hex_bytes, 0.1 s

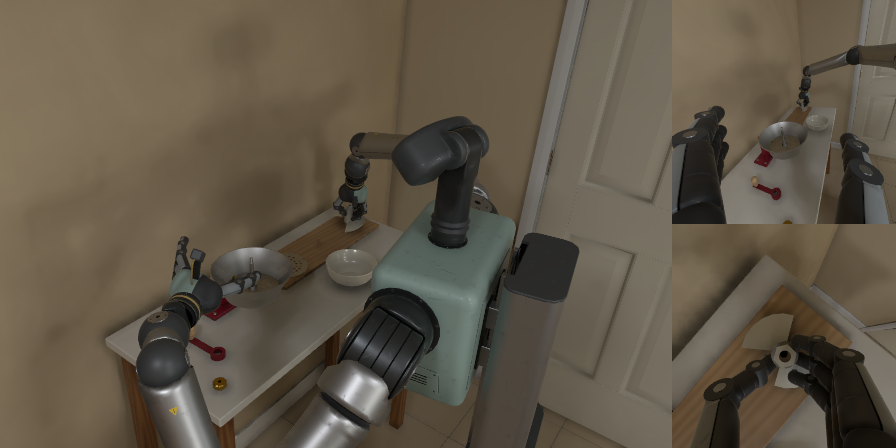R 79 941 1745, -5 91 40, 99 0 13, 17, tips 0 -16 144, 23 17 146, 0 18 147, -23 10 144. L -202 632 945, 18 7 98, 96 21 -19, 126, tips 0 76 145, 23 -74 147, 0 -74 147, -23 -74 147. Base. Camera 1010, 2 49 87, 100 -4 0

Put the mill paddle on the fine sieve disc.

7FA8017FE800800800FB6800800800800800800800800800800800800800800800800800800000800800800800800800800800800800800800800800800
